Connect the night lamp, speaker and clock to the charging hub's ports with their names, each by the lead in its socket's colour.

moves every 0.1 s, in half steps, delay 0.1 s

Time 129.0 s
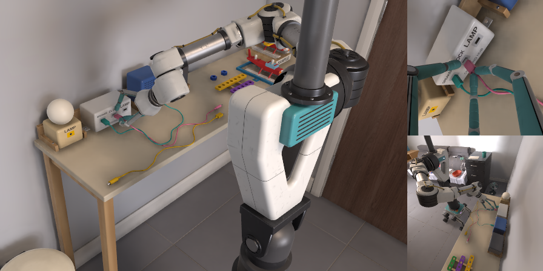C536 R448693537443570543556572458020t500464700i507502699m494501699e561603542

R493494505508502509500
R491492508511502512500e502510500
R488492511511502514500
R484492513511502514500m514496495
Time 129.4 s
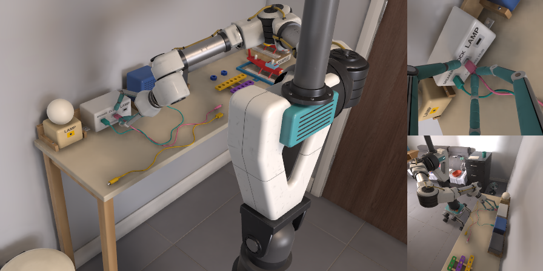C536 R447693538441567545553574460021t500464700i507504699m494503699e561604542

R482492514511502514500i487492495m514494495
R479490518i487490495m513491495
R476490521
Ri487491495m514493495
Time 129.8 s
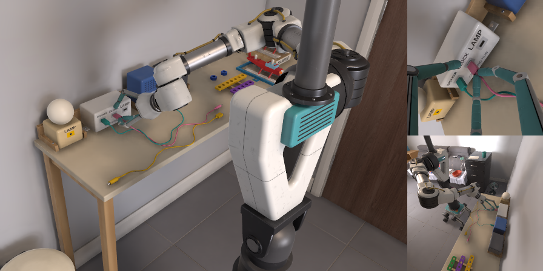C536 R446692539437561549548579463024t500464700i507509699m494507699e561607542

hold
R490498510
R497502505
R502504500
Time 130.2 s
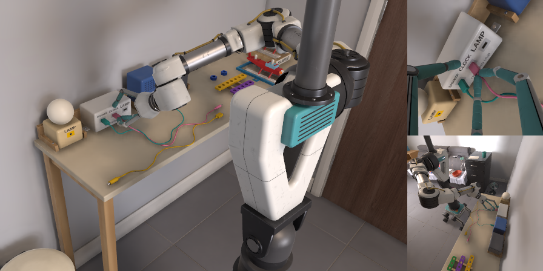C536 R445692539437560549548580463027t500464700i507511700m494509700e561607542

R505504497
hold
R502498498
Rm514497495
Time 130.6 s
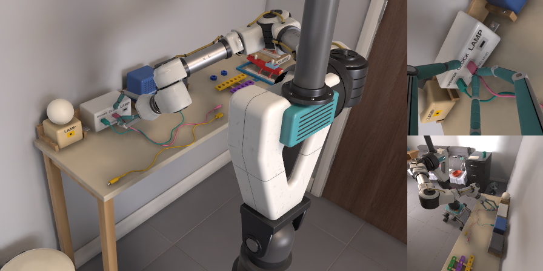C536 R446693539437560549547580463022t500464700i507506699m494504699e561608542

Ri487495495
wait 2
Rt500506500i501499500m499500500
R502494498t500511500
R513484491t500512500
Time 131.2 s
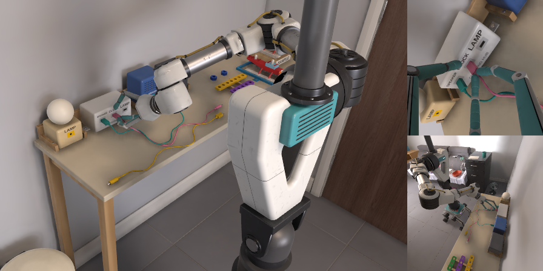C536 R446693539437559550547581464020t500468700i507505699m492504700e562608542

R526472485500502500500t500512500m501500500e517482505
R545462489500510498500e524476507
R559460499497518495500t500505498i490494497m510495497e528476507
R567468511492530491500t500505500i504503500m496503500e524480506
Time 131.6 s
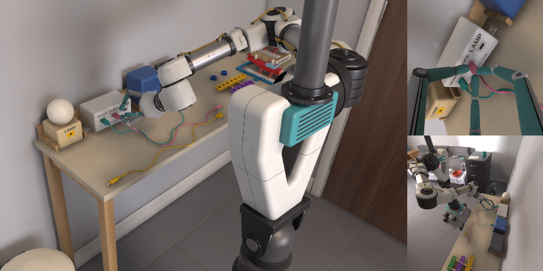C536 R450688538438559551546581462010t500482699i508504699m493504700e564606542

R567476521490538490500e515484503
R567482530490544490500e506490501
R566486534490546490500e506496501
R567490538490548492500i501500500m499500500e506496501
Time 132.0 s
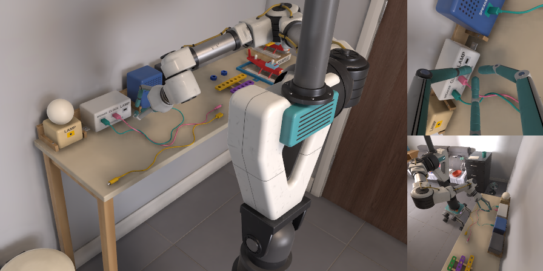C536 R462685542452565559541576449014t500486700i511507699m489507700e567603543

R567492538488548492500e511498502
R567492538491548494500e511498502
R567492538491548496500e513500502
R567494538491548498500
